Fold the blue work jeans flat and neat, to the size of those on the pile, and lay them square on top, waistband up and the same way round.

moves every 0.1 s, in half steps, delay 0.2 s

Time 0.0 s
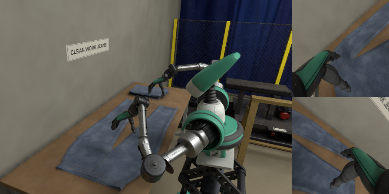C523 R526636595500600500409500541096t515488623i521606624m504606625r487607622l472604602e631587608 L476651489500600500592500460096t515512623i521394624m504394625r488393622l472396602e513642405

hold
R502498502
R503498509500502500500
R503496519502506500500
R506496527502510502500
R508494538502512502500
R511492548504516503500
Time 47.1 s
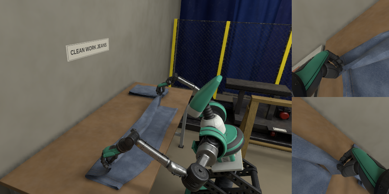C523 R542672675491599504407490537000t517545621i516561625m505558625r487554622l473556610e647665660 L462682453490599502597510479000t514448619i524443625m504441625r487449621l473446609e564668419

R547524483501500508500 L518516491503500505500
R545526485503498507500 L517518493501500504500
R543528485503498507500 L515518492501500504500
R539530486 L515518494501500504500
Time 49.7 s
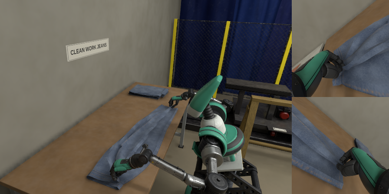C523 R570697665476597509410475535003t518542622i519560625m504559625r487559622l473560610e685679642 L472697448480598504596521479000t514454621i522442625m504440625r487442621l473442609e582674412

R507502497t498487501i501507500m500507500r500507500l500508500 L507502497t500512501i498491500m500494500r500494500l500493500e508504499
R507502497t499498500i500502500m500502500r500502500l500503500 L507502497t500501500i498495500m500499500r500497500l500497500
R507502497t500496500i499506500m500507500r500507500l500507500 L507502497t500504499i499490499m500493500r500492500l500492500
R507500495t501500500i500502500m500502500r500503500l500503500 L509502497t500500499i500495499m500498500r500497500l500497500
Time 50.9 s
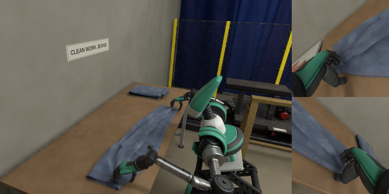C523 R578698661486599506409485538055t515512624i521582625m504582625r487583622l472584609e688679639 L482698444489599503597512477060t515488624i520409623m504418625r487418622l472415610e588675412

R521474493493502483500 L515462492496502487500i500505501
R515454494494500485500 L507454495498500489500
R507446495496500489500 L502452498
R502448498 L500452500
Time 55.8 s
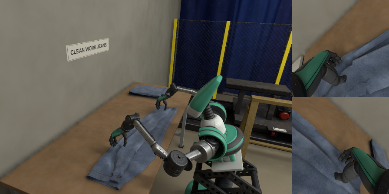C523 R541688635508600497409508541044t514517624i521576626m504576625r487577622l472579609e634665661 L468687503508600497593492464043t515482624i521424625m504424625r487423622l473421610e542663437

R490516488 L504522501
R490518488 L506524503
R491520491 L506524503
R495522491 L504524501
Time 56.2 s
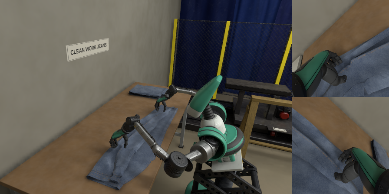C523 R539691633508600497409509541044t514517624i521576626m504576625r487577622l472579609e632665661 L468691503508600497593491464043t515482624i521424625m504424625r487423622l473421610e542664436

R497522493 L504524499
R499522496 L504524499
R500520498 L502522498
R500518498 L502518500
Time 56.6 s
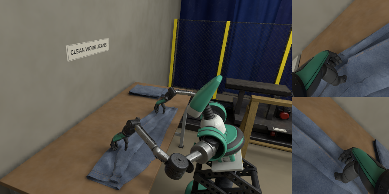C523 R539696632508600497409509541044t514517624i521576626m504576625r487577622l472579609e631666661 L469696503508600497593492464043t515482624i521424625m504424625r487423622l473421610e543666435

R500516500t501501500i500499500r500498500l500497500 L502514500t500498500i500502500m500502500r500502500l500501500
R502510500t501507499i500496499m500498499r500493500l500493500 L502508500t501494500m500501500l500502500
Rt501515498i500491499m500496499 L502502498t500498500m500502500r500502500l500501500
R504500499t502526494i499486497m500492498 L504498499t500495499i500502500r500505500l500506500
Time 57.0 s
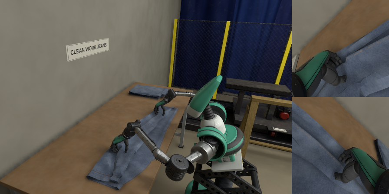C523 R539699631508600497409509541042t515519624i521575626m504576625r487574622l472576609e632667661 L469699503508600497593491464040t515481624i521425625m504425625r487425622l472422610e544667434

R505500497t503534488i499481495m500489498r500497500l500497500 L504498499t501482496i500509499m500506499r500506500l500506500
Ri499484496m500489498r500496500l500495500 L504500499t503468490i500517497m500509498
R502498498t501509497i500492498r500494500l500493500 L505500497t504463485i499521494m500512497r500504500l500504500
R504498499t500498503i500495500m500497501r500493500l500493500 Lt503476489i499516495m500511498r500505500l500506500
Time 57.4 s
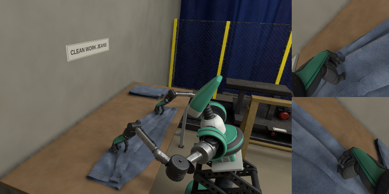C523 R539699631508600497409508541000t517549616i520560623m504565623r487568622l472570609e632667661 L470699503508600497593492464015t516463621i521435624m504430624r487430622l472428610e544667434

Rt500494504i500496499 L504498499t501492497i500509497r500506500l500507500
R504498499t499491504i500499500m500501501r500498500l501499500 Lt500499501i500508499m500503501r500506500l500506500
R504500499t499487505i500504502m500502501r500501500l501501500 L504498499t500502502i500506499r500505500l500505500
R504500499t499486504i501507502m500502501r500503500l500503500 Lt499505503i500505499r500505500l500504500
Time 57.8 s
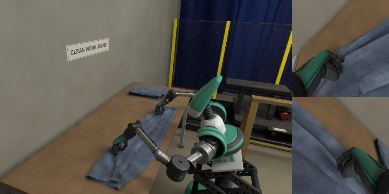C523 R540699631508600497409509541000t516544620i520557623m504562624r487562622l472564609e633667661 L471699503508600497593492464000t517450617i521439624m504439623r487437622l472435610e545667433

R504500499t499491503i501504502m500500501r500501500l500501500 L504500499t499506503i500504499m500501500r500504500l500504500
Rt500500501i500501500m500500501r500496500l500496500 L504500499t499506503
R504498499t501510498i500495499m500498500 Lt500501502
Rt502522492i499489496m500495498l500496500 L502498498t501492498i499506499m500502500r500501500
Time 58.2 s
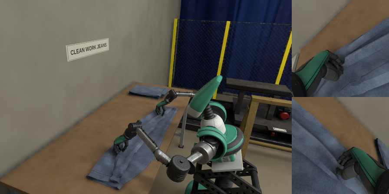C523 R540699631508600497409508541015t515533624i521563625m504563625r487563622l472565609e633667661 L471699503508600497593492464001t516457620i521442624m504440624r487442622l472440610e545667433

R504500499t504530486i499484494m500491496r500498500l500498500 L504498499t502485494i499509497m500504499r500501500l500501500
R504500499t504527485i499484493m500491496r500498500l500498500 L504498499t503479489i499513495m500507498r500502500l500502500
Rt504523487i499484494 L504500499t503482491i500513495r500503500l500503500
R502498498t503521488m501496499r500498500l500498500 Lt502486493i500511496m500503499
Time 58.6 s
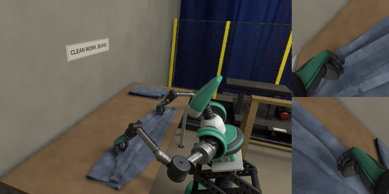C523 R541699630508600497409508541000t516547620i520558624m504557623r487558622l472560609e634667661 L472699502508600497593492464000t516455621i520443624m504443623r487443622l472441610e545667432

Rt503519490i500485495 Lt502489495i500510497
Rt503516493i501487496r500498500l500498500 Lt501492497i499508498m500501500r500501500
Rr500498500l500498500 Lt501490496i499509497l500501500
Ri499487495m500496499r500498500l500498500 Lt502485494i499511496m501503499r500501500
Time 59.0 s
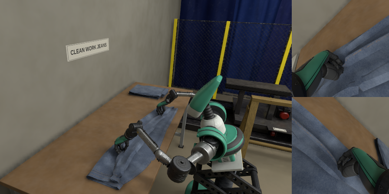C523 R541699630508600497409509541000t516547620i521558624m505557623r487556622l472558609e634667661 L472699502508600497593492464000t516455621i521443625m504445623r487446622l472444610e546667432

Rt502520489i499484494m500494498 Lt502481491i499514495m501505499r500501500l500501500
Rt504528483i499479491m500492497r500499500l500499500 Lt504471483i498520491m501508497
Rt504529482m500492497r500499500 Lt504470481i498521490m500509496r500501500l500501500
Ri500478490m500492496l500499500 Lt504470482i495520491m500509496r500502500l500502500
Rt507530481r500499500 Li492518492
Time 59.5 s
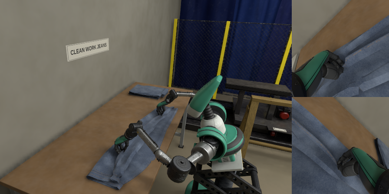C523 R541699630508600497409509541000t514547621i516558625m504555623r487554622l472556609e634667661 L472699502508600497593492464000t518452620i528445624m504446624r487447622l472445610e546667432

Ri502477490 Li494520491
Rm501491496r500499500l500499500 Lt505472482i495522490m501509496r500502500l501501500
Rt504530481 L500498498
Rm501493497r500499500 Lt506472482l500501500
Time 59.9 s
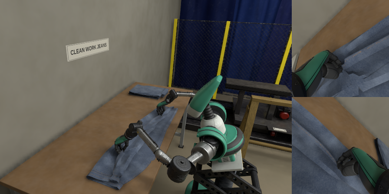C523 R541699630508600497409509541000t518548621i523557625m504554623r487553622l472555609e634667661 L472699502508600497593491464000t514451620i520444625m503446624r487449622l472447610e545667432

Rl501499500 Lt505471482i496523489m501510495
Ll500501500
Rr500499500
L500500500
R500502500 L500502500t505471481e505490497
Le504486499
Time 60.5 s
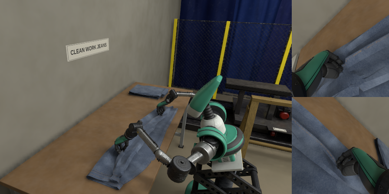C523 R541699630508600497409509541000t518548621i523557625m504553623r487552622l473554609e634667661 L472699502508600497593491464000t516450621i523444626m503446624r487450622l472448610e546667432

Re507484497 Le506482499
R502502498e507478497 L502502500e506478501
Re509472495 Le506472499
Re509470495 Le508470501
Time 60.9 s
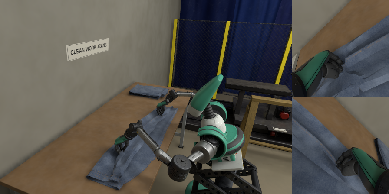C523 R541699630508600497409509541000t518548621i523557625m504553623r487552622l473554609e635664661 L472699502508600497593492464000t516450621i523443626m503446624r487450622l473448610e547663432

Re509464493 Le508464501
Re509458493 Le510458502
Re507458493 Le508458503
R500502500e507458493 L498502500e508456503
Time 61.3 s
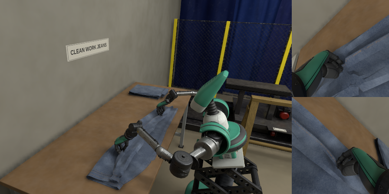C523 R541699630508600497409509541000t518548621i523557625m504553623r487552622l473554609e637657660 L472699502508600497593491464000t516450621i523443626m503446624r487450622l473448610e548656432

Re505462493 Le507460505
Re505460493 Le507460505
R500500500500500500500e503458492 Le507460505
Re503462492 L502500498e505462507
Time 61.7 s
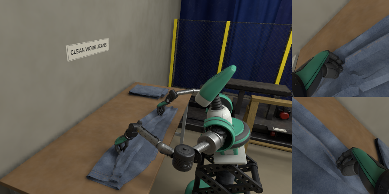C523 R541699630508600497409509541000t518548621i523557625m504553623r487552622l473554609e638649658 L472700502508600497593491464000t516450621i523443626m503446624r487450622l473448610e550648433

Re503462492 Le505462507
Re503462492 Le505462509
R502498500e501462492 L500498500e504462511
Re501462492 Le504462511
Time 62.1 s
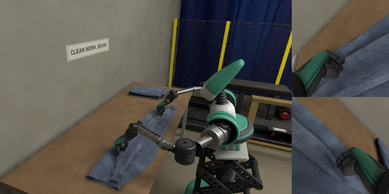C523 R541699630508600497409509541000t518548621i523557625m504553623r487552622l473554609e638641656 L472699502508600497593491464000t516450621i523443626m503446624r487450622l473448610e551640435

Re499460492 Le504462511
Re499464492 Le504466511
R500498498e499474494 L500498500e503474509
Re501482496 Le501484506
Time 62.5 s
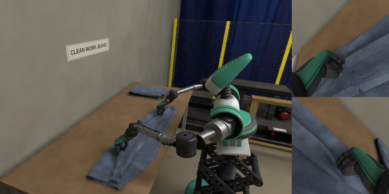C523 R541699630508600497409509541000t518548621i523557625m504553623r487552622l473554609e638633655 L472699502508600497593491464000t516450621i523443626m503446624r487450622l473448610e551632437

hold
Re502492498 L498494500e502492500
R500498500 L500496500
hold
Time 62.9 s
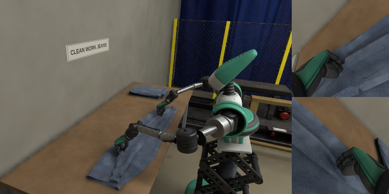C523 R542700630508600497409509541000t518548621i523557625m504553623r487552622l473554609e637631654 L472700502508600497593491464000t516450621i523443626m503446624r487450622l473448610e552630438

hold
hold
hold
R502492500 L502488498
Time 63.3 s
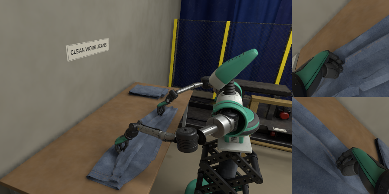C523 R541699630508600497409509541000t518548621i523557625m504553623r487552622l473554609e637630654 L472699502508600497593491464000t516450621i523443626m503446624r487450622l473448610e552630438

R502486500 L504480499
R502480498 L505472497
R504480499 L507472497
R504480499 L509470495
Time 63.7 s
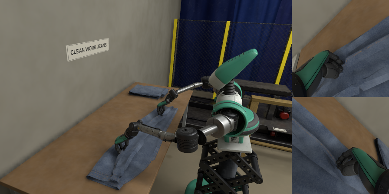C523 R542697630508600497409509541000t518548621i523557625m504553623r487552622l473554609e638630654 L473696502508600497593491464000t516450621i523443626m503446624r487450622l473448610e552629437

R506480499 L511470494
R507480497500500502500 L513472494502500500500
R509482497 L517474493502500502500
R511486496501500504500 L524474490503500505500
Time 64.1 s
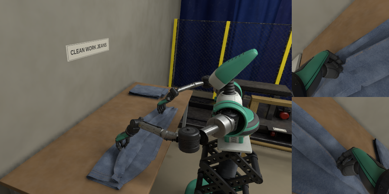C523 R543694630508600497409509541000t518548621i523557625m504553623r487552622l473554609e640629654 L475691501508600497593492464000t516450621i523443626m503446624r487450622l473448610e554627435

R511486494501500506500 L528474488503500507500
R513486494503500507500 L532476487503500509500
R515486494503500507500 L537480486503500509500
R517488493503500509500 L541484484505500509500
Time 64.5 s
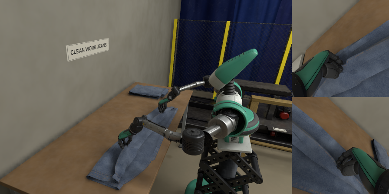C523 R544691629505600497409505541000t518548621i523557625m504553623r487552622l473554609e643628655 L479686499504600499593496464000t516450621i523443626m503446624r487450622l473448610e559626429

R519492493505500509500 L541488482505500509500
R522494491505500509500 L541496482505500509500
R522498491503500509500 L541502482503500509500
R522500491503498507500 L541508484503500507500
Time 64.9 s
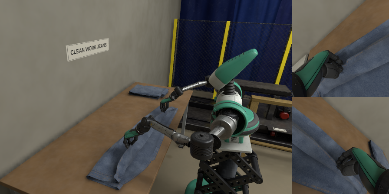C523 R548689627499600500409499541000t518548621i523557625m504553623r487552622l473554609e648628655 L487683496497600501593504464000t516450621i523443626m503446624r487450622l473448610e567627421

R524504492503498507500 L539510484503500507500
R524508492503498507500 L539514484505500507500
R526510490503498507500 L537516484503500509500
R524510490503500507500 L535516485503500507500
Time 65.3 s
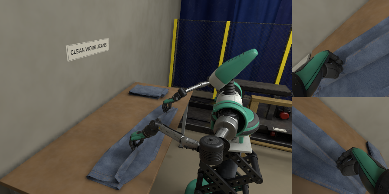C523 R553690626493600503409492540000t518548621i523557625m504553623r487552622l473554609e653629655 L496685492490599504593510464000t516450621i523443626m503447624r487450622l473448610e576627415

R522510491503500507500 L532518489503500507500
R519512493503498507500 L528520488503500505500
R517512493501498504500 L526522490501500504500
R515512494501498504500 L524520490501500504500
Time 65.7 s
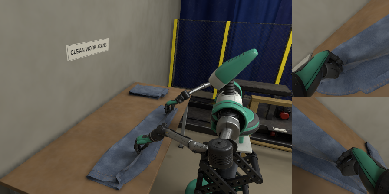C523 R556692624489599505409488539000t518548621i523557625m504553623r487552622l473554609e658630655 L501689490486599506592515464000t516450621i523443626m503447624r487450622l473448610e582627412

R515514496 L522522491501500504500
R513514496501498504500 L520524491501500504500
R511512496 L517522495501500504500
R509512495 L515520494
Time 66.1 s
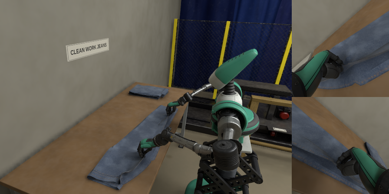C523 R559695623486599506409484537000t518548621i523557625m504553623r487552622l473554609e660630655 L506694488482598507592519464000t516450621i523443626m503446624r487450622l473448610e586627410

R509512497502500502500 L513516496502500502500
L509510497
hold
hold
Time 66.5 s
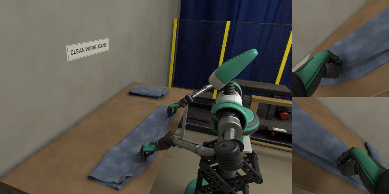C523 R561697622484598506409483537000t518548621i523557625m504553623r487552622l473554609e661631655 L508697487481598507591521465000t516450621i523443626m503446624r487450622l473448610e588627410

hold
hold
R502500498498500498500t502527484i496479491m500495498r500501500l499501500 L500500498499500494500t504475484i496521490m502508496r500500499l500499500
R504502499497500495500t499513494i497487496m500499500r500503500l499503500 L502500498496500489500t502489494i497513495m502504498r500497500l500496500
R504502499497500493500t497490501i497502499m500508501r501508499l498510501 L502500498496500487500t500511502i498498499m501493500r500492500l498490500
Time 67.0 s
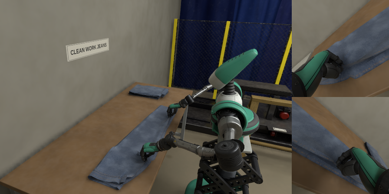C523 R561698622484599506409483537000t519548621i524557625m504553623r487552622l473554609e661631655 L509698487482598507591519465000t516450621i524443626m503446624r487449622l473448610e588627410

R504502499497500493500t496488503i497501500m500505502r500506500l500506500 L504502499495500491500t499513504i498499500m500496501l499493500
R504500499497500493500t497481503i498507500m500510502r500509500l500508500 L505502497497500493500t499521504i498494500m500490501r500491500l499491500
R504500499497500493500t499489502i499504500m500504501r500504500l501503500 L504502499497500493500t499513503i498497500m500496501r500496500l501497500
R502500498499500494500t500490501i499508500m500507500r500508500l501508500 L502502498497500493500t500510501i499493500m500493500r500492500l501493500
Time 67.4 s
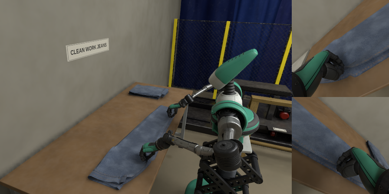C523 R562698622489599504408489537014t515532624i521561625m504562626r487561622l472563609e661631655 L510698486490599504593511464013t515467624i522440626m504439625r487440622l471438610e586627410

R504502499499500494500t500499500i500501500m500501500r500502500l501502500 L504502499497500493500t500501500i500499500m500499500r500498500l501498500
R511502494497500493500t500495500i500506500m500506500r500507500l500506500 L513502494497500493500t500504499i500494500m500495500r500493500l501493500
R522502491497500493500t500491500i500509500m500510500r500510500l500510500 L522500489497500493500t500509500i500490500m500491500r500490500l500490500
R528500488497500493500t500489500i500511500m500511500r500511500l500511500 L528500488497500493500t500511500i500488500m500489500r500489500l500489500
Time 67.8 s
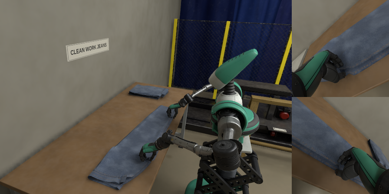C523 R563699621493600502408493537023t515528625i521565625m504566626r487566622l472568609e660630655 L511699486494600502593507464021t515471625i521436625m504435626r487435622l472433610e586627410

R528500488497500491500 L528498488497500491500m500492500r500492500l500492499
R524496490 L524496490
R517488493499500496500 L518488491499500494500e517502493
R513474494499500496500 L513472494l500499500e519504493
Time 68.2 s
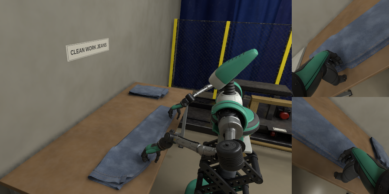C523 R569699619498600500407498538044t515517625i521576625m504576626r487576622l472578609e663630654 L517699483499600501593502464043t515482625i521424626m504424626r487424622l473422609e590626409

R509460495 L509460497
R504456501 L500456498
R501460506500502500500 L495462495
R496464514 L487464492
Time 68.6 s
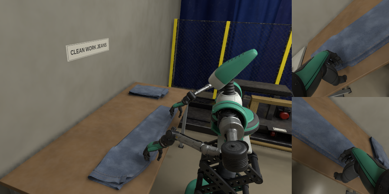C523 R571691618500600500407500538044t515517625i521576625m504577626r487577622l472579609e666629654 L518691482500600501593500464043t515482625i521424626m504424626r487423622l472421609e593626408

R493466519500502500500 L481466491
R490468525500502500500 L476468488
R490472527500502500500 L472472487
R489474531500502500500 L468474487
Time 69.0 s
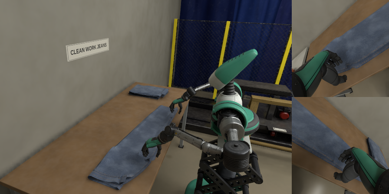C523 R570685622500600500408500539044t515517625i521576625m504577626r487577622l472579609e668627654 L515685480500600501593500464044t515482625i521424626m504424626r487423622l472421609e593626408

R487480530500502500500 L467480489
R487482530500502500500 L467482489
R488486524 L471486489
R494490515 L483492493
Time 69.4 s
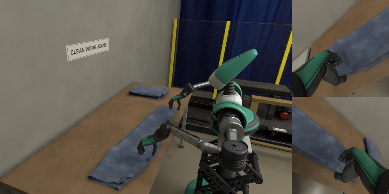C523 R567681628500600500408500540044t515517625i521576625m504577626r487577622l472579609e668627653 L508681478501600501593500464044t515482625i521424626m504424626r487423622l472421609e591626408

R497496506
L500498500
hold
hold
B499497502
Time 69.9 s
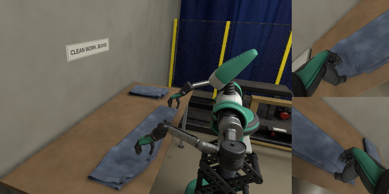C523 R566679630500600500409500540044t515517625i521576625m504577626r487577622l472579609e668626653 L506679477500600501593500464044t515482625i521424626m504424626r487423622l472421609e590626409

B498493505
B497487509
B496482512
B494477516
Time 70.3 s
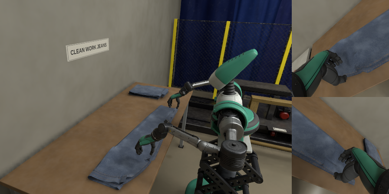C523 R566679631500600500408500539044t515517625i521576625m504577626r487577622l472579609e668626656 L509680477500600501594500466044t515482625i521424626m504424626r487423622l472421609e593626410

B493472520
B492467523
B492462526
B491458529
